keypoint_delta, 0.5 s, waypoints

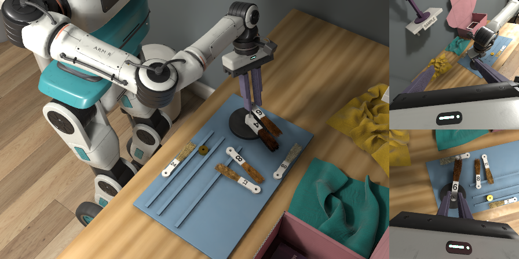R 157 931 815, 16 95 -27, -85 0 -52, 22. L 208 654 1031, 32 60 -74, -95 21 -24, 128. Camera 1041, 0 79 61, 100 0 0

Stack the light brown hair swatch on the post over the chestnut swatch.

R500506500481499489519499512 L500500500500500499500500500
